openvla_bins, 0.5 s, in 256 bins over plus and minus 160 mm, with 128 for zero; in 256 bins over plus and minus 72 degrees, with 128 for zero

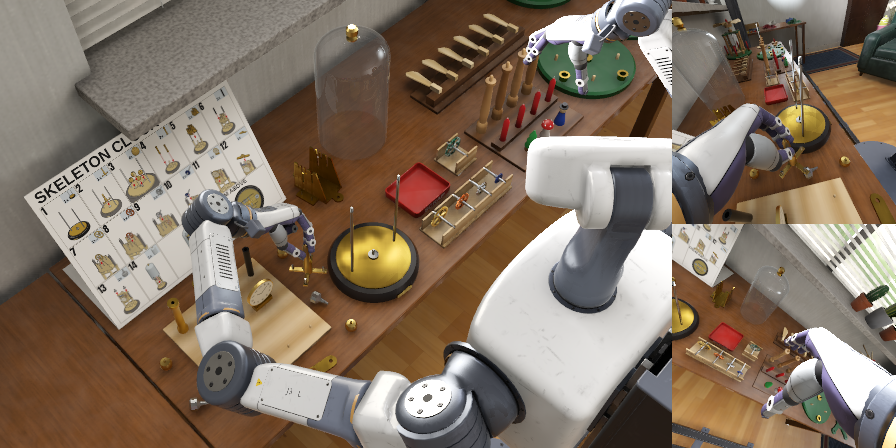R 401 -276 1347, 2 59 81, -70 -57 43, 96, tips 15 -12 123, 21 106 124, 4 106 125, -13 107 122, -28 104 102. L -62 49 1423, 45 69 56, -61 70 -36, 4, tips 15 -37 124, 23 -56 125, 6 -56 125, -10 -43 56, -22 -42 51. Base. Camera 1322, -2 -59 -81

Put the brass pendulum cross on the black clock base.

128 128 128 128 128 128 255 128 128 128 128 128 128 128 128 128 128 128 128 128 128 128 187 80 154 131 127 131 0 128 128 128 128 128 128 128 128 128 128 128 128 128 128 128 128 128 128
